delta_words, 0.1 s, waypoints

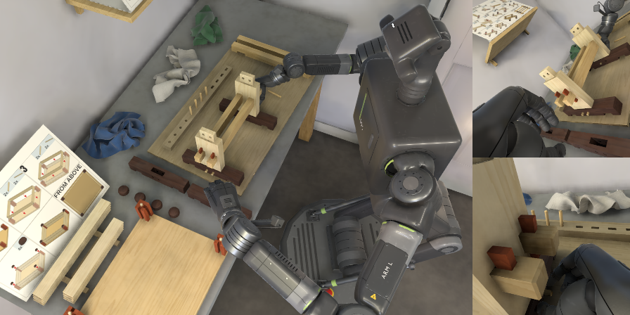R 9 1193 1021, -34 73 -60, -87 0 50, 13, tips 14 26 124, 15 65 126, 7 43 72, -10 40 65, -22 40 58. L -68 1032 547, -24 90 37, 19 42 -89, 26, tips 15 -27 125, 21 -68 126, 4 -67 125, -12 -68 121, -27 -70 109. Base. Camera 1223, -3 83 55, 100 3 0

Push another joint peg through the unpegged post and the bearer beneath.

R right 2 up 2 away 4 tipaway 0 open 1t503500500i500500500m499501502r500500501l501500501 L right 0 tipaway 0t500500500m500499500r500500500l499500500 B500500500
